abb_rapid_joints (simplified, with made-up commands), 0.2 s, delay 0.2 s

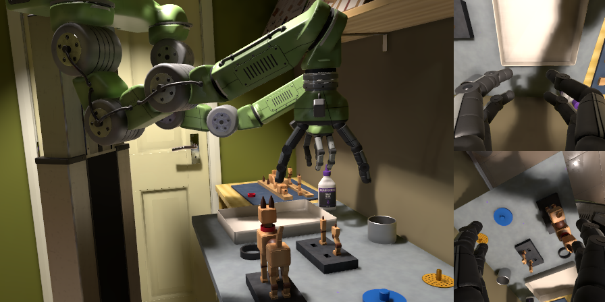R joints 4 22 79 13 119 149 -73, 597 -232 271, 0 0 -100, -99 -14 0, 126, tips 18 -74 147, 18 74 147, -18 74 147, -18 -74 147. L joints 11 -6 73 51 104 165 37, 511 283 188, -1 1 -100, -55 84 1, 46, tips 18 31 147, 18 -31 147, -18 -30 147, -18 30 147. Torso joints 678. Base. Camera 710 -972 436, -36 92 -16, 93 36 -5
T_ROB_R: MoveAbsJ [3.8,21.8,78.7,12.7,119.0,148.9,-73.0], v10, fine, tool0;
T_ROB_R: g_MoveTo 126.1;
T_ROB_R: Set_thumb [18.4,-73.8,146.7];
T_ROB_R: Set_index [18.4,73.7,146.7];
T_ROB_R: Set_middle [-18.4,73.7,146.7];
T_ROB_R: Set_ring [-18.4,-73.7,146.7];
T_ROB_L: MoveAbsJ [10.9,-5.8,73.1,50.8,104.5,164.7,37.0], v10, fine, tool0;
T_ROB_L: g_MoveTo 45.7;
T_ROB_L: Set_thumb [18.4,30.6,147.0];
T_ROB_L: Set_index [18.4,-31.1,146.8];
T_ROB_L: Set_middle [-18.4,-30.1,146.6];
T_ROB_L: Set_ring [-18.4,30.3,146.7];
Set_torso [677.7];
Set_base [0.0,0.0,0.0];

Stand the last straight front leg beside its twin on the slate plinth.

T_ROB_L: MoveAbsJ [24.6,-8.1,77.7,48.3,107.2,162.0,24.9], v300, fine, tool0;
T_ROB_L: g_MoveTo 45.3;
T_ROB_L: Set_thumb [18.4,30.4,147.0];
T_ROB_L: Set_index [18.4,-31.0,146.8];
T_ROB_L: Set_middle [-18.4,-30.2,146.6];
T_ROB_L: Set_ring [-18.4,30.0,146.6];
Set_base [0.1,-0.1,0.0];
